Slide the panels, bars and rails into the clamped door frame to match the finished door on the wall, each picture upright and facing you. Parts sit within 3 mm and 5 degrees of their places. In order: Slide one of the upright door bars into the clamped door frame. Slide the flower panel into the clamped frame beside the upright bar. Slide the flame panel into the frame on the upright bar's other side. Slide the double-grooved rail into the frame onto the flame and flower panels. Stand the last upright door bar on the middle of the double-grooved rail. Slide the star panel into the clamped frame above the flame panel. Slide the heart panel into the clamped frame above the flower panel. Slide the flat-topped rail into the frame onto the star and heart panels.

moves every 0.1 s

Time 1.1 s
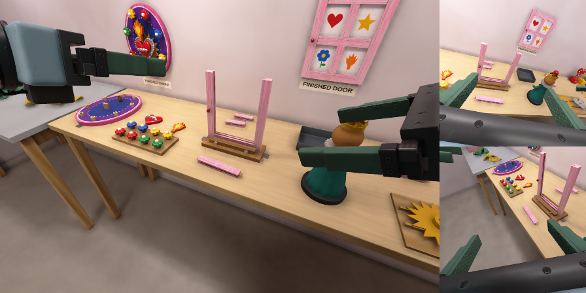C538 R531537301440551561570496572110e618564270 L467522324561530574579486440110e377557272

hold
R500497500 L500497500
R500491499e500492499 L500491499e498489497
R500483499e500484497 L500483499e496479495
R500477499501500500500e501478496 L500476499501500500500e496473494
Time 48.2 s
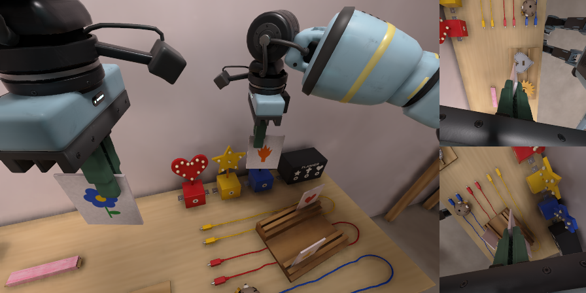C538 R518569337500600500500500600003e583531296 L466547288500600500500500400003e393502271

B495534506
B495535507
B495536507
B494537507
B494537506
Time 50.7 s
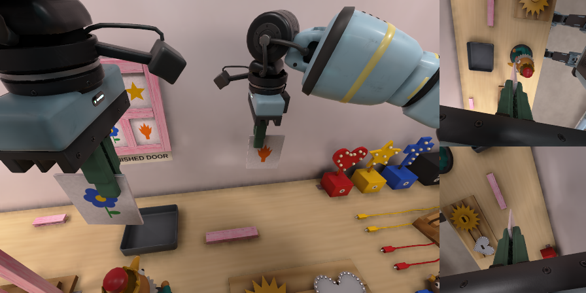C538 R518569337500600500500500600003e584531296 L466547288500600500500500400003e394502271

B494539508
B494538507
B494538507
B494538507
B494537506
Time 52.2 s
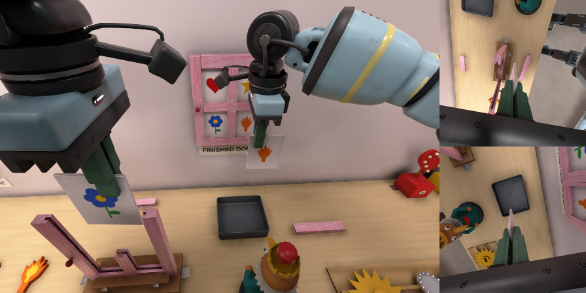C538 R518569337500600500500500600003e583531296 L466547288500600500500500400003e393502271

B496527505
B496527505
B496526505
B496524505
B497523504
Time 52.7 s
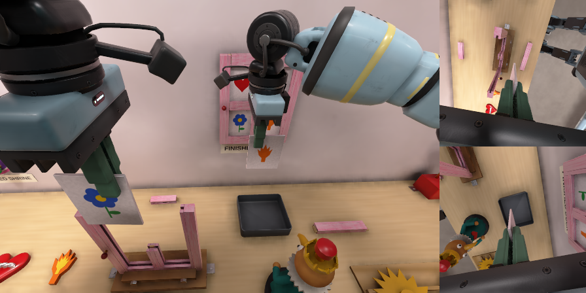C538 R518569337500600500500500600003e583531296 L466547288500600500500500400003e393502271

B497522504
B497520504
B497519504
B497518503
B498516503
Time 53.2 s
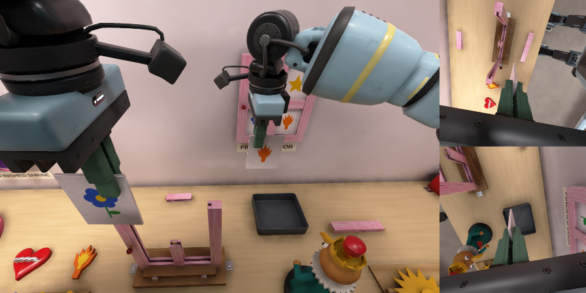C538 R518569337500600500500500600003e583531296 L466547288500600500500500400003e393502271

B498515503
B498514502
B498513502
B498511502
B498510502
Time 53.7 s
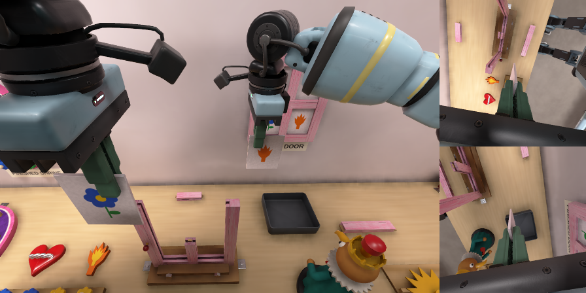C538 R518569337500600500500500600003e582531296 L466547288500600500500500400003e392502271

B499508501
B499507501
B499505501
B500504501
B500503501
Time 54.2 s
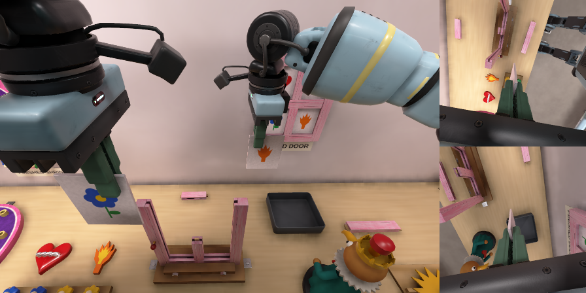C538 R518569337500600500500500600003e582531296 L466547288500600500500500400003e392502271

hold
hold
hold
L508503507499499497500
L516507516498499494500
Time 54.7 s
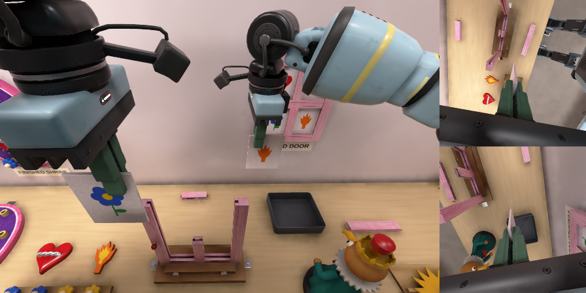C538 R518569337500600500500500600003e581531296 L468548291503600499501499400003e392503272

L522511526498498496500
L524513530
L520512525502499503500
L513508516503500505500
L505504508
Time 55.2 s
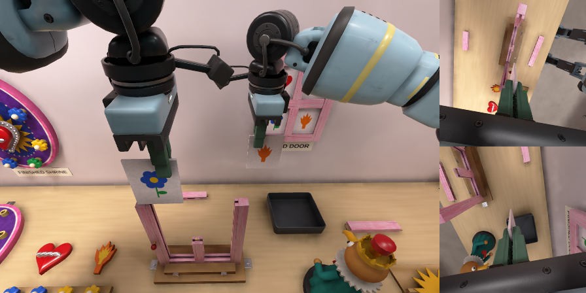C538 R518569337500600500500500600003e581531296 L478554302500600499502499400003e403505280

L501501502501500501500
L499500500
hold
hold
hold
L504503504500501499500e503499501
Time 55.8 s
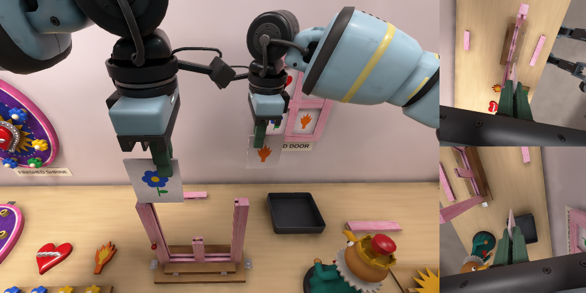C538 R518569337500600500500500600003e581531296 L478554303500600500502500400003e404505280

L507507508500502498500
L505509506
L502512502
L500517500
L500523500
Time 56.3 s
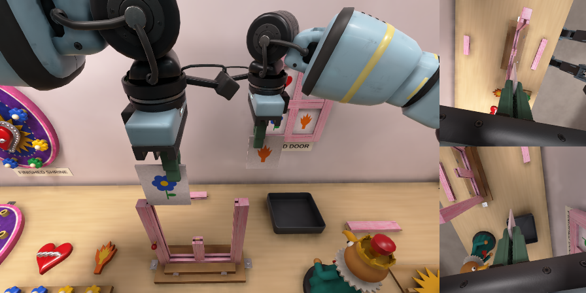C538 R518569337500600500500500600003e581531296 L480560305502600500501500400003e405507283

L500532500
L500541499e499515508
L500546499e500517509
L501545499499500499500e500518509
L501539499
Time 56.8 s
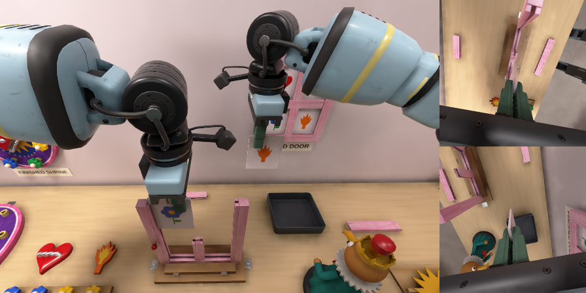C538 R518569337500600500500500600003e581531296 L480582305502600500501500400003e405516287

L500530499
L500517499
hold
hold
hold
L499503500
